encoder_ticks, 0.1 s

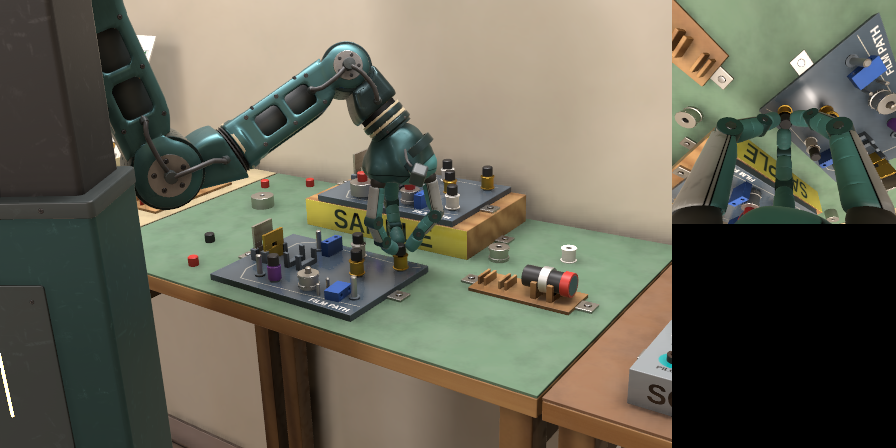R joints 60 9 108 -25 -86 -144, 236 -357 53, 0 1 -100, 19 98 1, 14, tips 0 -14 152, 15 9 152, -13 7 152. Torso joints 695. Base. Camera -840 -435 480, 93 14 -35, 13 -99 -6
2726,2147,3280,1762,1074,411,14,0,-14,152,15,9,152,-13,7,152,695,0,0,2048

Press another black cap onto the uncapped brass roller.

2751,2186,3267,1762,1049,402,21,0,-20,152,20,12,152,-18,10,151,695,0,0,2048
